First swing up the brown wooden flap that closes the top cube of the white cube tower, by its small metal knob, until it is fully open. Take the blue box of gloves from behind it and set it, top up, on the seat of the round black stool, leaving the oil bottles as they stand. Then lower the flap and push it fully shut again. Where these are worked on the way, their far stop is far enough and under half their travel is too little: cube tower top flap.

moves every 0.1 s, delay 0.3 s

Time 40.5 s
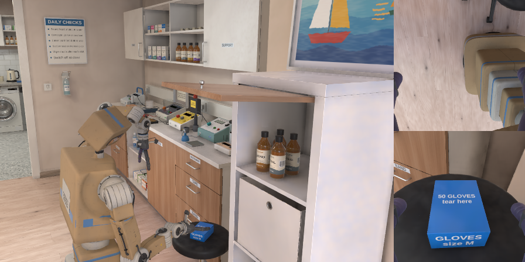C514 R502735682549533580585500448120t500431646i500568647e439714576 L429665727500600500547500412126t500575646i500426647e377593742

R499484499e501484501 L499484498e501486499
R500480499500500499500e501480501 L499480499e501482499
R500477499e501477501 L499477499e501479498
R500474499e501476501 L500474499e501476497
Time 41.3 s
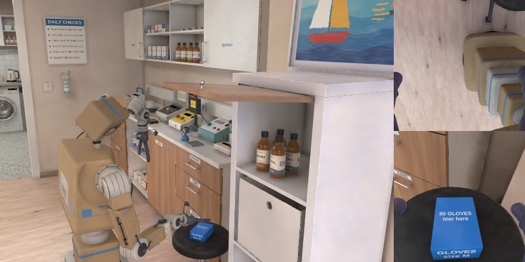C514 R503722682550533580585499448120t500431646i500568647e439702576 L429652727500600500547500412126t500575646i500426647e377582741

R500477499e502477501 L499478499e501479499
R500476499e501476501 L500476499e501478499
R499476499e501476501 L500476498e501478499
R499477499e501476501 L499477499e501478499
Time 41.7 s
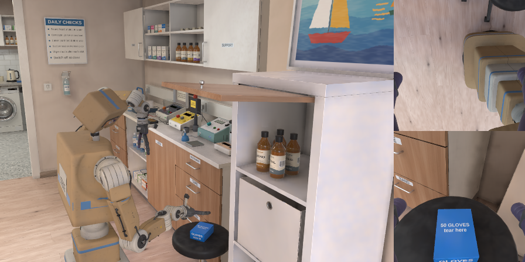C514 R503712682550533580585499448120t500431646i500568647e439693576 L429642727500600500547500412126t500575646i500426647e376572739

R499477499e501477501 L499477499e501478499
R500477499e501477501 L499477499e501478499
R500476499e501477502 L500476498e501478498
R500476499e501477501 L500476498e501478499
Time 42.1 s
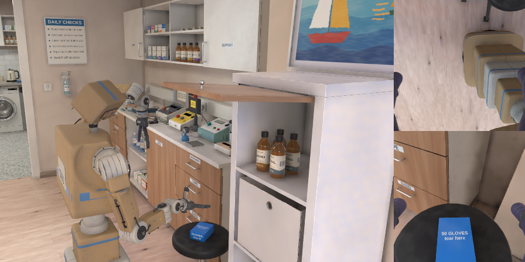C514 R503703682550533580585499448120t500431646i500568647e439684576 L429633727500600500547500412126t500575646i500426647e376563739

R499478499e501478501 L499478498e502479499
R499478499e501477501 L499478499e501479499
R499477499e501477501 L499477499e501478499
R500477499e501477501 L500476499e501478499
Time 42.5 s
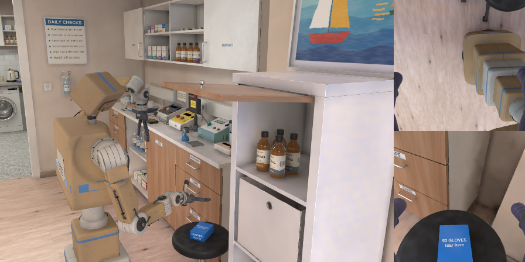C514 R503694682550533580585499448120t500431646i500568647e439674576 L429623727500600500547500412126t500575646i500426647e376554738

R500478499e501477501 L500477498e502479499
R499476499e501477501 L500477498e502478499
R499476499e501477501 L499477498e501478500
R499476499e501477501 L499476499e501478499
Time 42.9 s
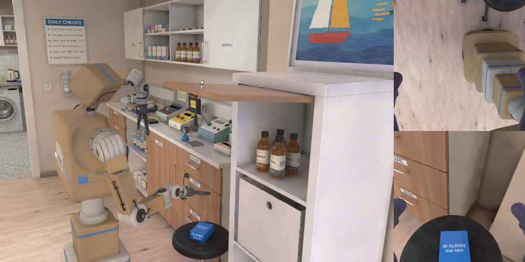C514 R503685682550533580585499448120t500431646i500568647e439665576 L429615727500600500547500412126t500575646i500426647e376545738

R500478499e501478501 L499478499e502479500
R500477499e501478501 L500477499e502479499
R500477499e501478501 L500477498e502479499
R499477498e501478501 L499477498e501479499
